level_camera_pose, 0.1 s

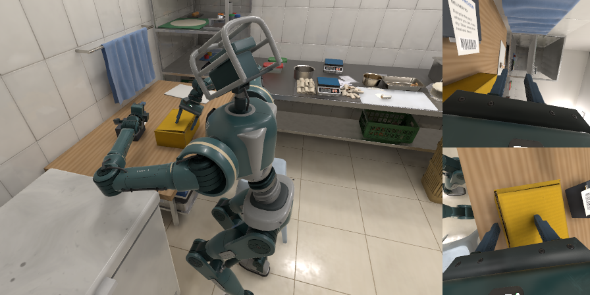R -195 654 1089, -41 88 -25, -90 -36 24, 72. L -387 560 1090, -2 9 100, 16 -98 9, 36. Base. Camera 753, -1 59 81, 100 2 0
R451664522459588475410464524072 L403640523498509600516402509036 B500500500

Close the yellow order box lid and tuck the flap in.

R451665522459588475410465524072 L400650520495503600508400503036
